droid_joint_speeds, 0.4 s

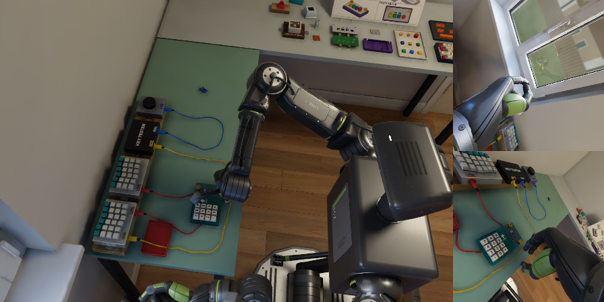R joints 112 20 -111 111 96 -100 150, 400 -112 126, -14 6 -99, 38 -92 -11, 24, tips 15 27 124, 23 66 125, 6 66 125, -10 40 66, -22 39 60. L joints 49 38 -23 134 14 -92 149, 530 212 364, 86 -51 3, -49 -80 34, 0, tips 33 -78 94, 29 -109 122, 6 -40 64, -10 -38 59, -22 -38 55. Torso joints 406. Base. Camera 379 390 1140, 3 -55 -84, -99 -12 4

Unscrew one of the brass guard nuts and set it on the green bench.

[0.24, -0.02, -0.34, -0.05, 0.15, 0.01, 0.34, 0.75, 0.000, 0.000, 0.000, 0.000, 0.000, 0.000, 0.000, 0.000, 0.000, 0.000, 0.000, 0.000, 0.000, 0.000, 0.000, 0.00, 0.00, 0.00, 0.00, 0.00, 0.00, 0.00, 1.00, 0.000, 0.000, 0.000, 0.000, 0.000, 0.000, 0.000, 0.000, 0.000, 0.000, 0.000, 0.000, 0.000, 0.000, 0.000, -0.001, 0.000, 0.000, 0.000]
